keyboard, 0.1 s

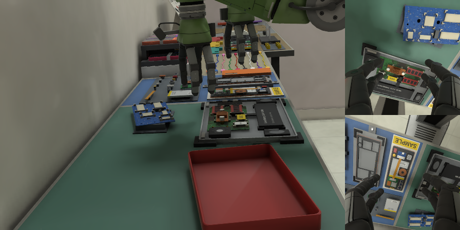R 176 206 1211, 0 100 0, 19 0 -98, 94, tips 18 -57 147, 18 53 147, -18 53 147, -18 -53 147. L 39 222 976, 0 100 0, -19 0 98, 93, tips 18 57 147, 18 -53 147, -18 -53 147, -18 53 147. Base. Camera 324, -2 29 96, 100 8 0

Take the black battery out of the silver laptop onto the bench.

R> a7 f2 s1 q4 x15 thumb 0 3 0 index 0 -3 -3 middle 0 -3 -3 ring 0 3 -3 L> d9 f2 q4 x15 thumb 0 -3 0 index 0 3 0 middle 0 3 0 ring 0 -3 0
